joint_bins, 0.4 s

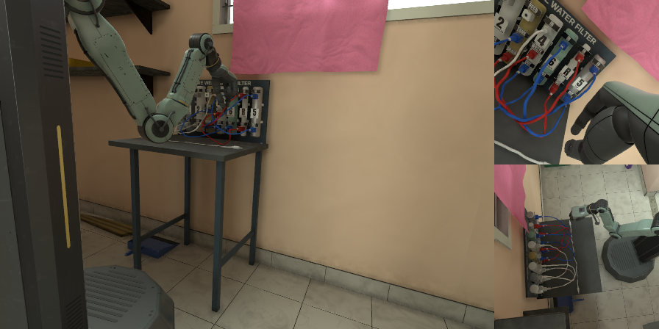R joints 39 24 133 15 -109 -11, 533 -273 916, 19 -11 -98, 93 -29 21, 2, tips 20 41 149, 21 71 150, 8 53 89, -13 48 80. Torso joints 455. Base. Camera -565 -648 887, 95 23 -20, 24 -97 5

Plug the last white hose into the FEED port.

150 128 73 143 154 79 5 128 128 128 128 128 128 128 128 128 128 128 128 128 128 128 128
